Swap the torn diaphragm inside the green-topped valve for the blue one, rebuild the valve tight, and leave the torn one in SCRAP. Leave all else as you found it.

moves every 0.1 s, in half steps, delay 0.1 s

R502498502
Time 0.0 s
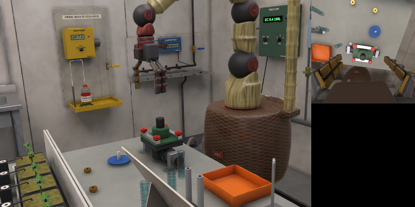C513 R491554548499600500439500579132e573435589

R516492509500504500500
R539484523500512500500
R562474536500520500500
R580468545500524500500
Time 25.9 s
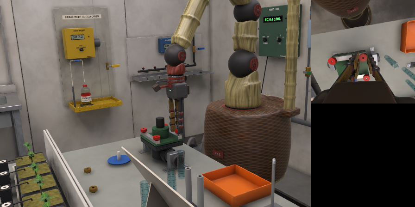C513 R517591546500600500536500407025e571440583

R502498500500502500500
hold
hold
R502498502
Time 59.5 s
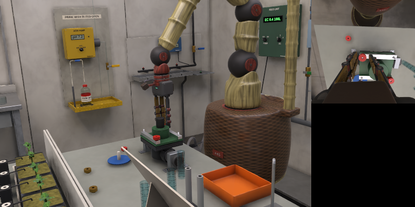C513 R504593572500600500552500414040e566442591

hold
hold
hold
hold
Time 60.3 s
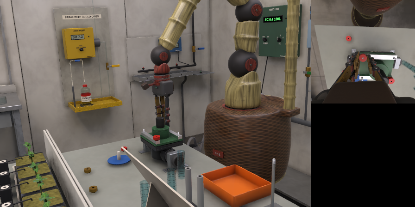C513 R504593572500600500552500414025e566442592

R502498498500450500500
R502498500498400500500
R502498500498372500500
R502498500498370500500
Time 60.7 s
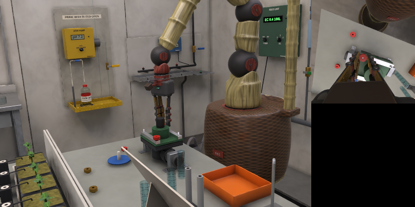C513 R504593572500600500582500443025e566442591

R502498500498368498500
R502498498498368498500
R500498498498370498500
R500498498498370500500
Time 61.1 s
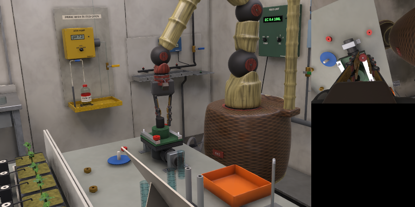C513 R504593572500600500596500529025e566442592

R500498498498370500500
R499498496498370500500
R501498496498370500500
R501498496498370498500
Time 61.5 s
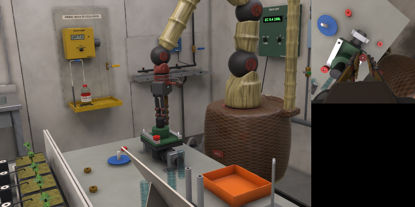C513 R504593572500600500538500592025e566442591

R501498496498370498500
R501498496498370498500
R501498496498370500500
R503498495498370500500
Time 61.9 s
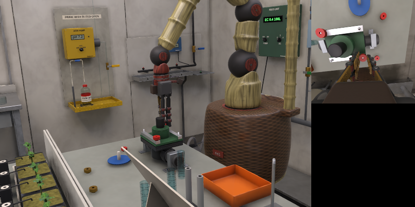C513 R504593572500600501452499588025e566442591

R503498495498370498500
R503498495498370498500
R503498495498370498500
R503498495498370498500
